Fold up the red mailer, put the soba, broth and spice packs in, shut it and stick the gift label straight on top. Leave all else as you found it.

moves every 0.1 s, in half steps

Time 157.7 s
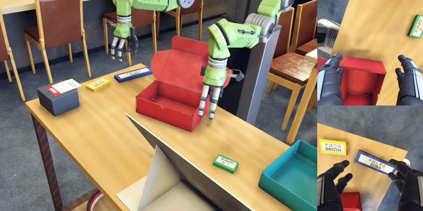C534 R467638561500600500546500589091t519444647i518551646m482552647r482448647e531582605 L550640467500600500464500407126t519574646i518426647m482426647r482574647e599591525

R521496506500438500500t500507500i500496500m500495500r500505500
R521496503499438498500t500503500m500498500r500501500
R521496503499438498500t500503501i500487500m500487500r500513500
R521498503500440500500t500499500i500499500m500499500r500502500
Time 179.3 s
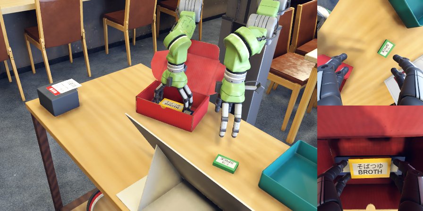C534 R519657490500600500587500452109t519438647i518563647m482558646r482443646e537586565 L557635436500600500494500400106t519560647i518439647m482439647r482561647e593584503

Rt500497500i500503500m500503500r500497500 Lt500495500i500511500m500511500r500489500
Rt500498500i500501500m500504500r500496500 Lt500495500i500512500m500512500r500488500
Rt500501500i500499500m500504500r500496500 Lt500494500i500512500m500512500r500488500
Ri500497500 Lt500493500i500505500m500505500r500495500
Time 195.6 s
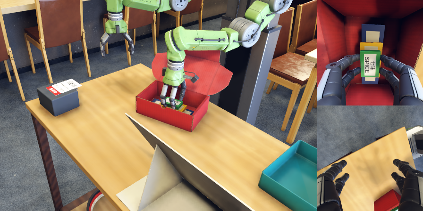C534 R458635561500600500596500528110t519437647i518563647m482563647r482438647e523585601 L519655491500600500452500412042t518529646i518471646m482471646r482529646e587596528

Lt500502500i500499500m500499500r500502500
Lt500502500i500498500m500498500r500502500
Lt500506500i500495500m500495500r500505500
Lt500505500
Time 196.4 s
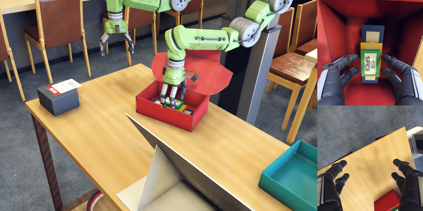C534 R458636561500600500596500528110t519437647i518563647m482563647r482438647e523585601 L519652490500600500452500412055t518536646i518465646m482465646r482536646e587596528

L511420490500498500500
L527412473
L546428449502496499500i500500501
L565462428502494499500
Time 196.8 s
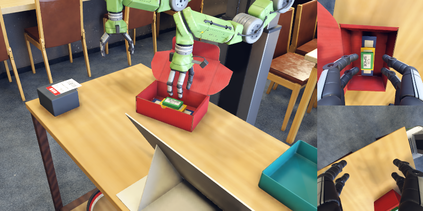C534 R458636561500600500596500528110t519437647i518563647m482563647r482438647e523585601 L526636483499600500454500411055t518536646i518464646m482464647r482536647e588591526

L575488417501494497500
L575496417499494498500
L567496427499494498500
L553498445499494498500
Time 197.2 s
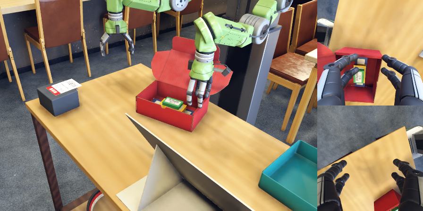C534 R458635561500600500596500528110t519437647i518563647m482563647r482438647e523585601 L540636466500600500458500409055t518536646i518464647m482464647r482536647e592590521

L534498465
L515498486
hold
hold
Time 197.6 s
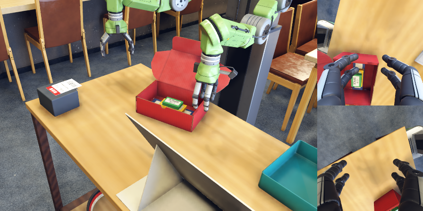C534 R458635561500600500596500528110t519437647i518563647m482563647r482438647e523585601 L543635463500600500459500409055t518536646i518464647m482464647r482536647e593590519

hold
hold
hold
L501498502
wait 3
Lt500506502i500494501m500494501r500505501
Lt500515504i500482503m500482503r500518503
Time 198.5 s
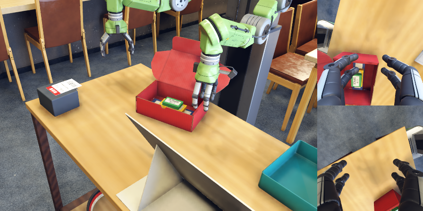C534 R458635561500600500596500528110t519437647i518563647m482563647r482438647e523585601 L543635463500600500459500409058t518537647i518463647m482463647r482537647e593590520

Lt500527502i500472501m500472501r500528501
Lt501528499i500471499m500471499r500529499
Lt501522497i500478497m500478497r500522497
hold
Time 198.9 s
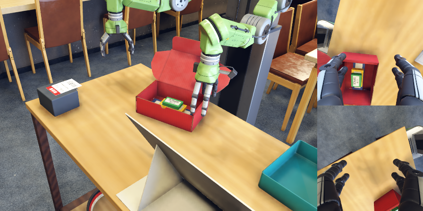C534 R458635561500600500596500528110t519437647i518563647m482563647r482438647e523585601 L543635463500600500459500409122t519569648i518431648m482431648r482569648e593590520

Lt500506499
Lt500502499
hold
Ri500501500m500501500r500499500
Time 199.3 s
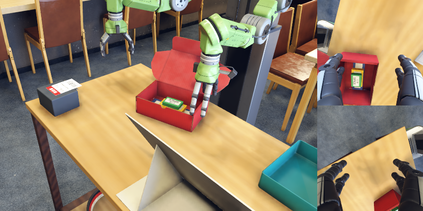C534 R458635561500600500596500528110t519437647i518563647m482563647r482438647e523585601 L543635463500600500459500409126t519574647i518427647m482426647r482574647e593590520

Rt500497500i500503500m500503500r500496500
Rt500493500i500507500m500507500r500492500
Rt500493501i500509500m500509500r500490500
Rt500494501i500508500m500508500
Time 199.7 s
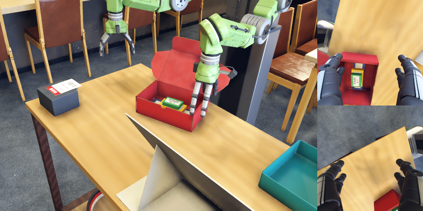C534 R458635561500600500596500528126t519430647i518571647m482571647r482428646e523585601 L543635463500600500459500409126t519574646i518426647m482426647r482574647e593590520

Rt500495500r500496500
Rr500499500
hold
hold
B500499504
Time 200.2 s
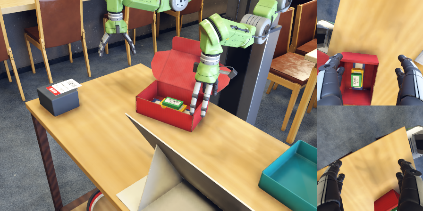C534 R458635561500600500596500528126t519426647i518574647m482574647r482426646e523585601 L543635463500600500459500409126t519574646i518426647m482426647r482574647e593590520

B502495516
B504489534
B506484549
B508480560
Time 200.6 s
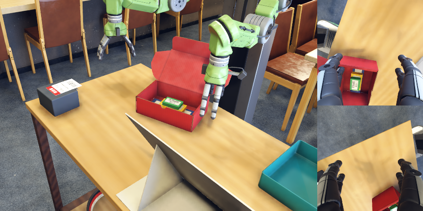C534 R458635550500600500593500536126t519426647i518574647m482574647r482426646e518585597 L552635461500600500468500405126t519574646i518426647m482426647r482574647e596590521

B509478565
B509478567
B507481561
B506484551
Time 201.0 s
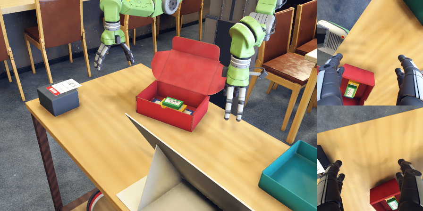C534 R459636529500600500585500553126t519426647i518574647m482574647r482426646e510585586 L568635459501600500486500401126t519574646i518426647m482426647r482574647e601590527

B504489535
B502495518
hold
hold
